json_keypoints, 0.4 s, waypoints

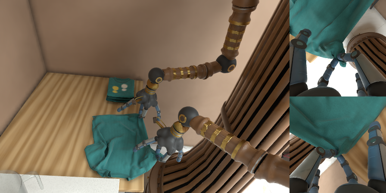R 432 -92 40, 18 6 -98, 13 -99 -4, 1, tips 0 -12 175, 129 0 171, 0 9 174, -116 0 177. L 314 161 46, 28 4 -96, 13 -99 0, 2, tips 0 12 175, 116 0 177, 0 -10 173, -115 0 177. Camera 410 694 827, 1 -77 -63, -99 -11 12
{"right": {"points": [410.3, -99.6, 158.2, 430.2, -82.0, 40.7, 433.0, -103.0, 39.9], "thumb": [0.0, -11.8, 175.4], "index": [129.0, 0.1, 171.1], "middle": [0.1, 9.0, 173.8], "ring": [-115.9, 0.0, 176.9]}, "left": {"points": [280.5, 156.3, 161.5, 315.0, 149.6, 46.2, 312.2, 171.4, 46.2], "thumb": [0.0, 11.6, 174.6], "index": [115.9, -0.1, 176.8], "middle": [-0.3, -10.1, 173.2], "ring": [-115.4, 0.1, 176.7]}}

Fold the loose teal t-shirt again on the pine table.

{"right": {"points": [413.5, -99.0, 160.4, 432.2, -82.0, 42.7, 434.9, -102.4, 41.9], "thumb": [0.0, -6.1, 171.7], "index": [130.0, 0.1, 170.0], "middle": [0.1, 0.7, 168.5], "ring": [-116.2, 0.0, 176.7]}, "left": {"points": [288.0, 157.0, 170.0, 320.9, 151.1, 54.2, 318.2, 171.3, 54.2], "thumb": [0.0, 7.6, 171.6], "index": [116.1, -0.1, 176.6], "middle": [-0.2, -2.0, 168.1], "ring": [-115.4, 0.1, 176.6]}}
